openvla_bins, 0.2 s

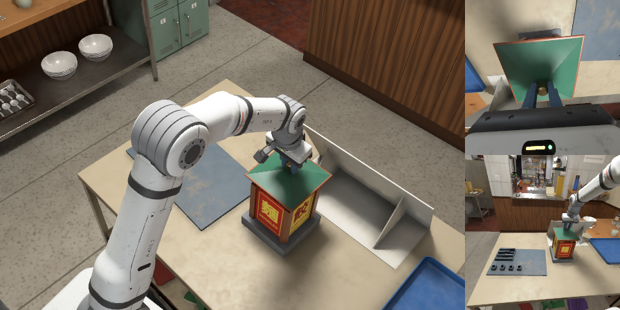R 150 27 1205, 14 52 84, -70 -54 46, 21. Base. Camera 1207, 1 -65 -76

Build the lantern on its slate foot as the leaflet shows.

127 132 133 128 128 128 0 128 128 128
